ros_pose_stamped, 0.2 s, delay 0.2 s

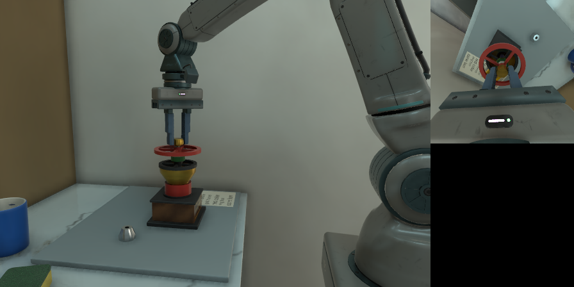R 510 -135 209, 1 0 -100, 70 71 0, 27. Camera 257 504 316, 24 -96 -17, -97 -25 1
pose: {position: {x: 0.5101, y: -0.1347, z: 0.2092}, orientation: {x: 0.379, y: 0.925, z: 0.000, w: 0.004}}
gripper: {position: 0.0265}

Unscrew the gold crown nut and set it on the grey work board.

pose: {position: {x: 0.5107, y: -0.1338, z: 0.2092}, orientation: {x: -0.103, y: 0.995, z: -0.003, w: 0.001}}
gripper: {position: 0.0000}
